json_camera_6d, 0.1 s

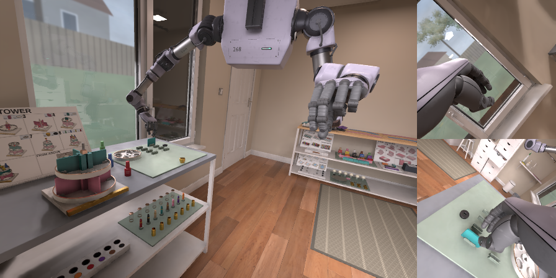R -371 -38 1256, -7 97 24, 89 17 -42, 18, tips 15 30 124, 22 64 126, 5 63 125, -11 40 66, -27 38 60. L 216 -20 372, -39 89 -26, 64 46 61, 15, tips 15 -32 125, 22 -62 125, 5 -62 126, -11 -40 66, -27 -38 59. Base. Camera 390, 8 -97 -24
{"right": {"position": [-0.371, -0.038, 1.256], "rotation": [0.446, -0.179, 0.877, 0.892, 0.168, -0.419], "gripper": 0.018, "thumb": [0.015, 0.030, 0.124], "index": [0.022, 0.064, 0.126], "middle": [0.005, 0.063, 0.125], "ring": [-0.011, 0.040, 0.066], "little": [-0.027, 0.038, 0.060]}, "left": {"position": [0.216, -0.020, 0.372], "rotation": [-0.661, -0.069, 0.747, 0.643, 0.460, 0.612], "gripper": 0.015, "thumb": [0.015, -0.032, 0.125], "index": [0.022, -0.062, 0.125], "middle": [0.005, -0.062, 0.126], "ring": [-0.011, -0.040, 0.066], "little": [-0.027, -0.038, 0.059]}, "base": [0.000, 0.000, 0.000]}

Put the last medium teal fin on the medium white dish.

{"right": {"position": [-0.371, -0.038, 1.258], "rotation": [0.440, -0.183, 0.879, 0.895, 0.172, -0.412], "gripper": 0.018, "thumb": [0.015, 0.030, 0.124], "index": [0.022, 0.064, 0.126], "middle": [0.005, 0.063, 0.126], "ring": [-0.011, 0.040, 0.066], "little": [-0.027, 0.038, 0.059]}, "left": {"position": [0.216, -0.020, 0.373], "rotation": [-0.661, -0.069, 0.747, 0.643, 0.460, 0.612], "gripper": 0.014, "thumb": [0.015, -0.032, 0.125], "index": [0.022, -0.062, 0.125], "middle": [0.005, -0.062, 0.126], "ring": [-0.012, -0.041, 0.065], "little": [-0.027, -0.038, 0.059]}, "base": [0.000, 0.000, 0.000]}
